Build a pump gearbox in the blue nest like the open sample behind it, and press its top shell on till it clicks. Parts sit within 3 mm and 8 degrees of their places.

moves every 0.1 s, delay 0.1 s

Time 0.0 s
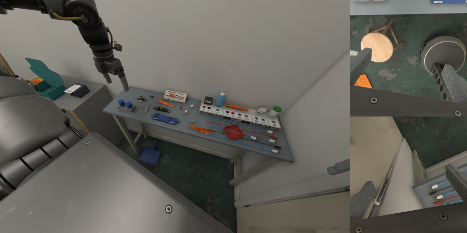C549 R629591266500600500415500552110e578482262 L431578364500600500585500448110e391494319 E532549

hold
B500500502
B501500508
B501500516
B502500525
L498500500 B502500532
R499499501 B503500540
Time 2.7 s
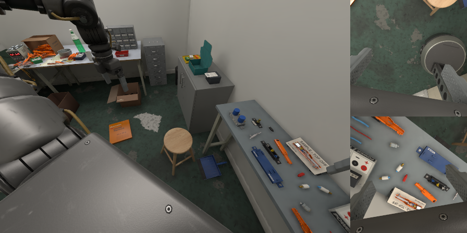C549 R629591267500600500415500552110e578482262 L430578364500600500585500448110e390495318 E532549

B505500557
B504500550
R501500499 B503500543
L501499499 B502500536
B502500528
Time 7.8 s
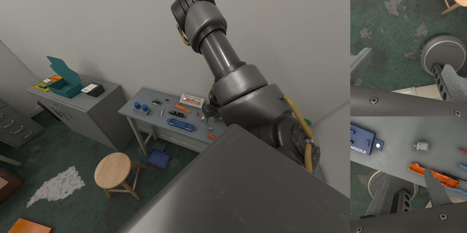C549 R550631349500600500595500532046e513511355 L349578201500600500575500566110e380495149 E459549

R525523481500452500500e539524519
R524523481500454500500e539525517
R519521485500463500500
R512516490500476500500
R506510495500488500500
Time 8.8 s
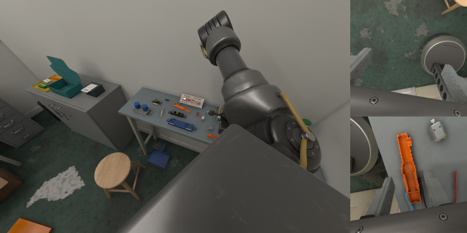C549 R564644339500600500535500594046e534526365 L349578202500600500575500566110e380494150 E459549

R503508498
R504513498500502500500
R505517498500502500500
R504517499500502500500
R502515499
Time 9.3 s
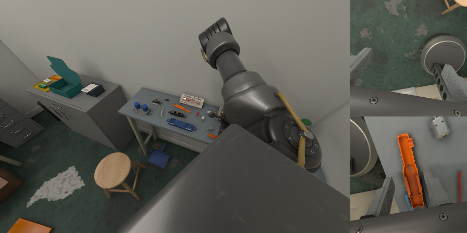C549 R565649339500600500537500593046e535532367 L349578201500600500575500566110e380494150 E459549

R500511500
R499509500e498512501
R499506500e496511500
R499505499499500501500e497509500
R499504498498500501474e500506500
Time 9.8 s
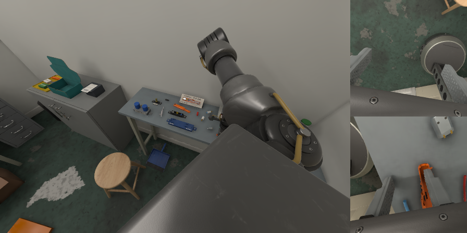C549 R566654339501600501538498593047e535538368 L349578202500600500575500566110e380494150 E459549

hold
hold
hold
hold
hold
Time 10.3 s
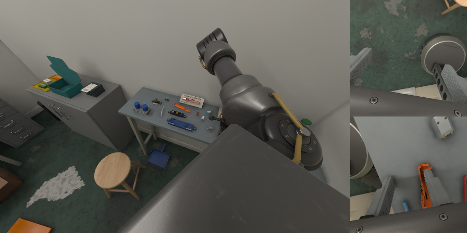C549 R566654339501600502538498593047e535538368 L349578202500600500575500566110e380494150 E459549

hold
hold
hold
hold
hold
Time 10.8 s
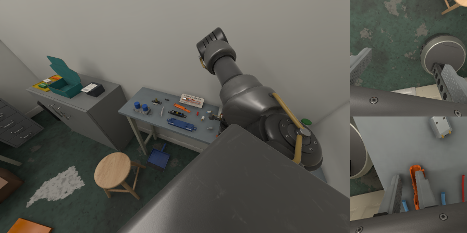C549 R566653340501600502538498593023e535538368 L349578202500600500575500566110e380494150 E459549

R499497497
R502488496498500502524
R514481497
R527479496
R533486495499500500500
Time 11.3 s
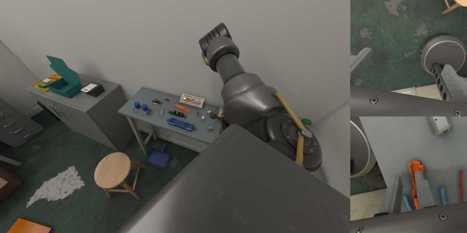C549 R568649338500600501538500593024e538533367 L349578201500600500575500566110e381494149 E459549

R531494496
R519499498
R508500500
hold
hold
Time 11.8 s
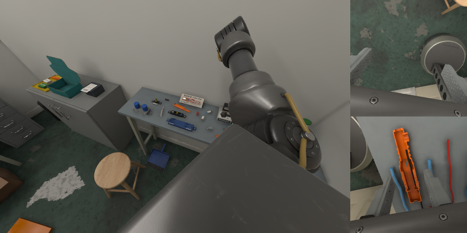C549 R579645337499600500538501593047e550530367 L349578201500600500575500566110e380494149 E459549

hold
R500507499
R500514499
R500519499
R499518499
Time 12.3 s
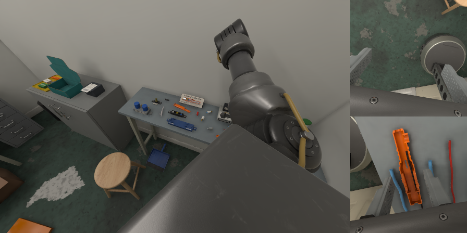C549 R579648337500600500538500593047e550533367 L349578202500600500575500566110e380494150 E459549

R500514499
R500510499
hold
hold
hold
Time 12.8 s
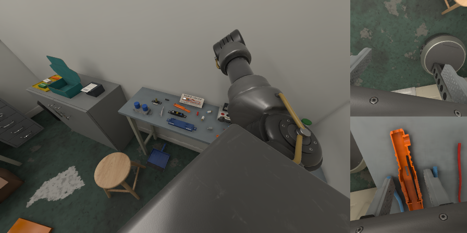C549 R579654336500600500538500593047e551539368 L349578201500600500575500566110e380494150 E459549

R500500500500500500475
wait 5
R500500500500500500494
hold
hold
hold
hold
R498488501e501486498
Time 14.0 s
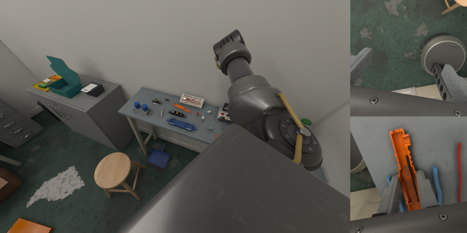C549 R579654336500600500538500593025e551539368 L349578201500600500575500566110e380494149 E459549

R495475502500502500500e493473497
R488470505500513500500e482469496
R481475508500527500500e471474496
R473484512500540500500e462482496
R468493515500547500500e457491495
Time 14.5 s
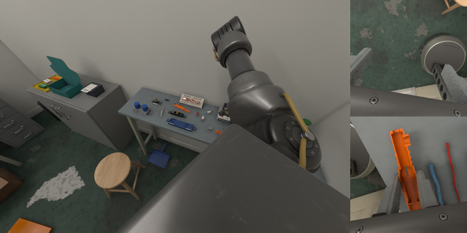C549 R575645338500600500553500585025e545529367 L349578202500600500575500566110e380494150 E459549

R466498516500549499500e454495493
R465500517500550500500e452496492
R465500517500550500500e454497490
R465500516500550500500e456497488
R465500517500550500500e451503485
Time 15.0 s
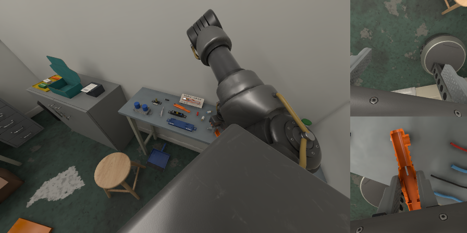C549 R558643346500600500598500518025e522526363 L349578201500600500575500566110e380494149 E459549

R465500517500551500500e446509481
R464500517500551500500e446513478
R464500517500550500500e452512477
R465500516500550500500e458510477
R465500517500551500500e466506478
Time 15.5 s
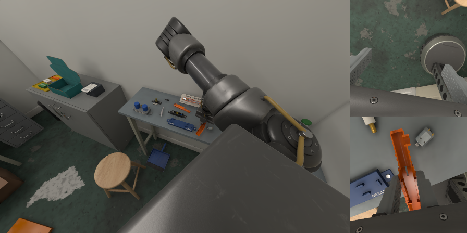C549 R540643354500600500577500436025e497529353 L349578201500600500575500566110e380494149 E459549

R465500517501551500500e468507477
R465500517500551500500e473504479
R465500516500550500500e481499483
R467501516500548500500e488494488
R475505513501537500500
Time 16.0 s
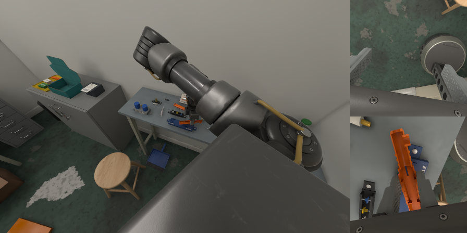C549 R522643362500600500501500400025e482531342 L349578201500600500575500566110e380494149 E459549

R484508508501524500500
R493507504500511501500
hold
R500500500
hold
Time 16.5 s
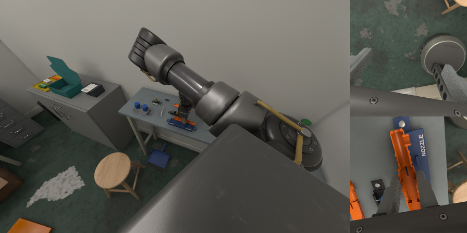C549 R515646366500600500464500407025e480532340 L349578201500600500575500566110e380494149 E459549

hold
hold
R496503501
R491507501500501499500
R487510501
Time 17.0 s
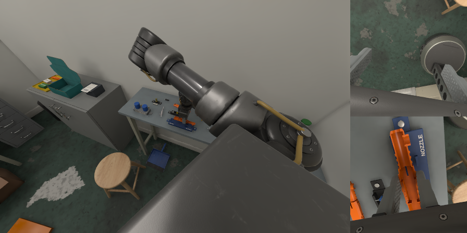C549 R514646366499600500464500407025e480532340 L349578202500600500575500566110e380494150 E459549

R487511501
R492510501
R497509500
R500507500
R500506500
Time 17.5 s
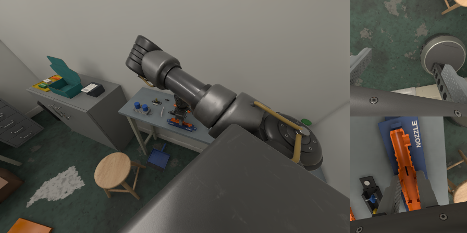C549 R510651367501600500463500407025e478536339 L349578202500600500575500566110e380494150 E459549

R500504500
hold
hold
hold
R500501500500500501511
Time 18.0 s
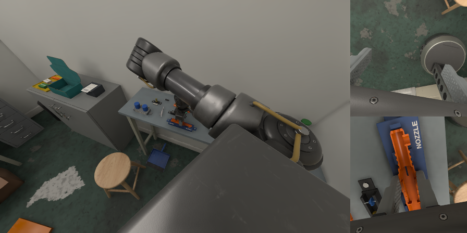C549 R510652367501600500463500407025e477537339 L349578202500600500575500566110e380494150 E459549

hold
hold
hold
R500498500
R502490500
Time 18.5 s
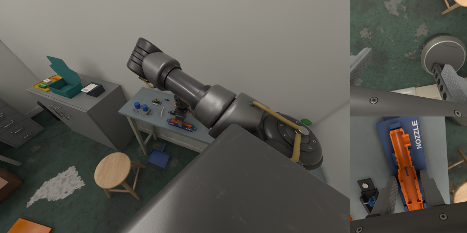C549 R509652366500600500463500407036e478537339 L349578201500600500575500566110e380494149 E459549

R506481499
R519477496500497500503
R534480492500494500500
R547489490500491500500e516503516
R554496489500490500500e522512522
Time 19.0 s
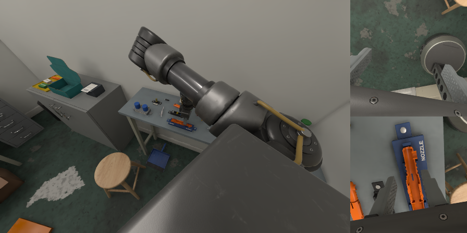C549 R519643365500600500468500405039e480531341 L349578202500600500575500566110e380494150 E459549

R557500489500490500500
R557500489500490500500
R557501488500489500500
R555501488500490500500
R543503491500492500500
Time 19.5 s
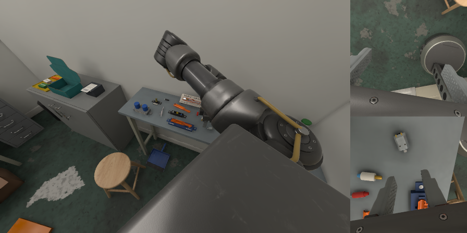C549 R547643359500600500486500401039e496536354 L349578201500600500575500566110e380494149 E459549

R528505494500495500500
R513505497500497499500
hold
hold
hold
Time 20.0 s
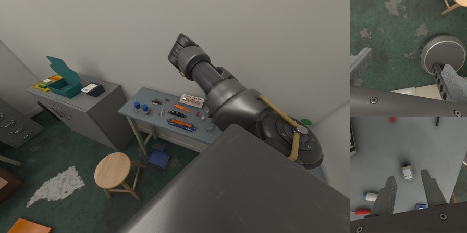C549 R557645357500600500492500400039e508540360 L349578201500600500575500566110e380494149 E459549

hold
R500507501500499500500
R498514502
R497518503499498500500
R497518502
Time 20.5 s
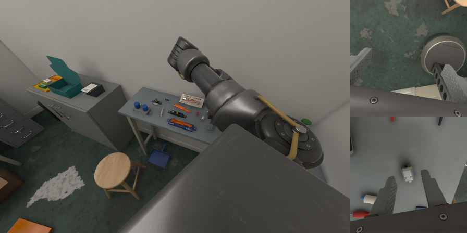C549 R557648357500600500493500400039e507542360 L349578201500600500575500566110e380494150 E459549

R499515501500499500500
R500510500
R500505500
hold
hold
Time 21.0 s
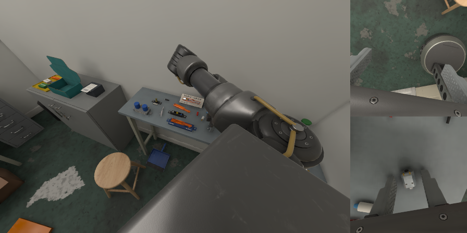C549 R556654358500600500495500400039e507548360 L349578201500600500575500566110e380494149 E459549

R500500500500500500476
hold
hold
hold
hold
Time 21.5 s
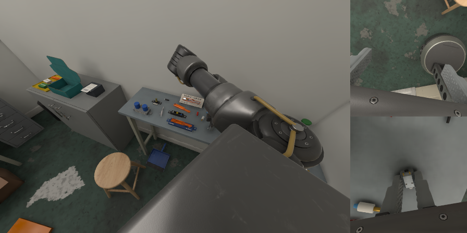C549 R556654358500600500495500400019e507548360 L349578201500600500575500566110e380494149 E459549

hold
R498488501500500500495
R495476501500497500500
R487472503500485500500e489470493
R479477504500471500500e480476488
R472486507500460500500
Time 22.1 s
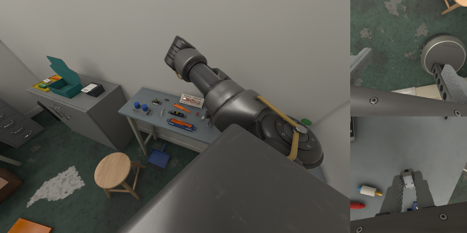C549 R553646359500600500508500400019e504541359 L349578202500600500575500566110e380495150 E459549

R467494509500453500500
R464498510500450500500
R463500509500450500500
R463500508500450500500
R463500508500450501500
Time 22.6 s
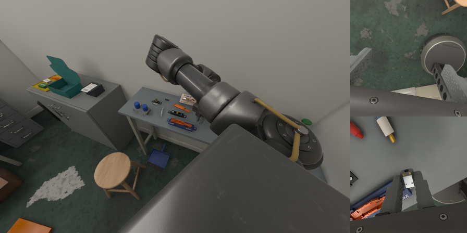C549 R536643363500600500578500438019e489538349 L349578201500600500575500566110e380494149 E459549

R463500509500450501500e478499481
R463500510500451500500
R462499510500450500500
R463500509500450500500
R463499509500450501500
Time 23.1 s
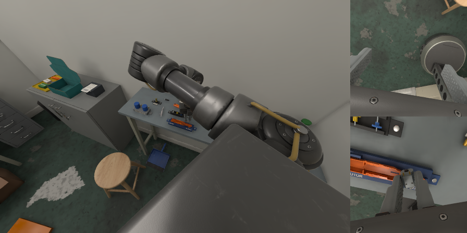C549 R517643367500600500598500520019e477539338 L349578201500600500575500566110e380494149 E459549

R464500509500451500500
R463500509500450500500
R465502508500452500500e489505486
R474504507500464501500
R484507505500478501500
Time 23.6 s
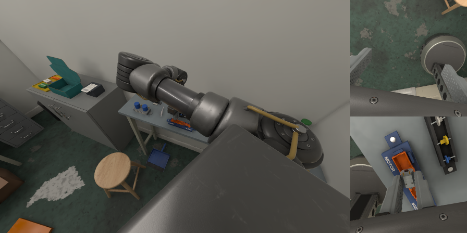C549 R499643371500600500549500587019e469542329 L349578201500600500575500566110e380494149 E459549

R493507502500490501500
hold
R500500500500500500500
hold
hold
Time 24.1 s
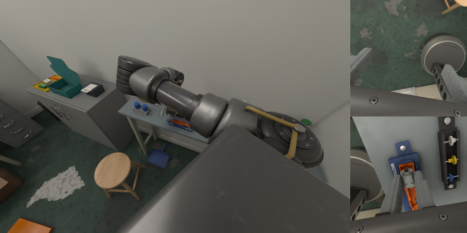C549 R496645372500600500537500593019e468544328 L349578201500600500575500566110e380494149 E459549

R500504499
R501509499
R501511499
R501509500
R500507500
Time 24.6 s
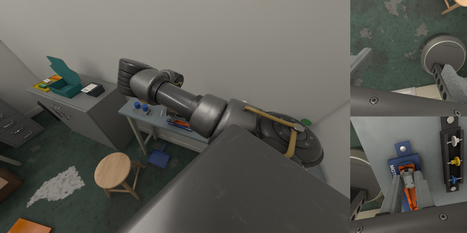C549 R496648372500600500537500593019e468546329 L349578201500600500575500566110e380494149 E459549

R500505500
hold
R500501500
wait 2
R500500500500500500510
R500500500500500500508
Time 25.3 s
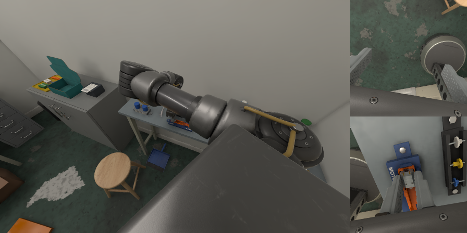C549 R496650372500600500537500593019e468548329 L349578201500600500575500566110e380494149 E459549

hold
hold
R501496502
R503489504
R508485516500500500486
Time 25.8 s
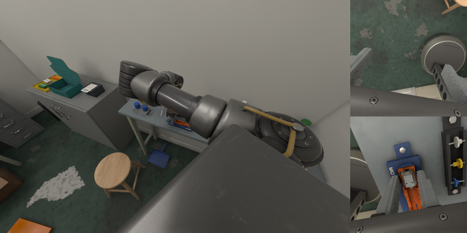C549 R496650372500600500537500593027e468547329 L349578201500600500575500566110e380494149 E459549

R516489532
R521495541
R520500540500499500500
R514501529
R507500514
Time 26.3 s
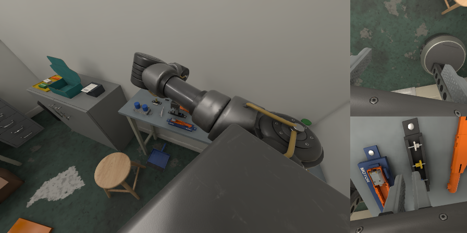C549 R503645386500600500537500593013e478546340 L349578201500600500575500566110e380494149 E459549

hold
hold
hold
R500505500
R500510499500501500500
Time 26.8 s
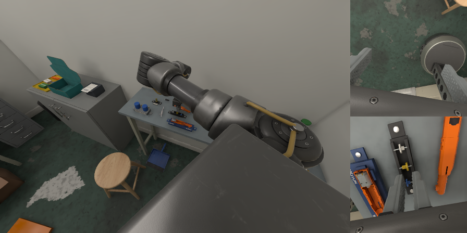C549 R505645390500600500536500593013e480547343 L349578202500600500575500566110e380494150 E459549

R500513499
R500511499
R500508499
R500505499
hold
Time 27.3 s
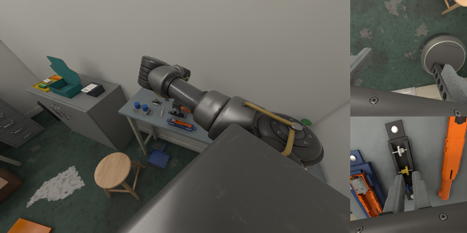C549 R505650389500600500537500593013e480550343 L349578202500600500575500566110e380494150 E459549

R500501500
R500500500500500500487
hold
R500500500
hold
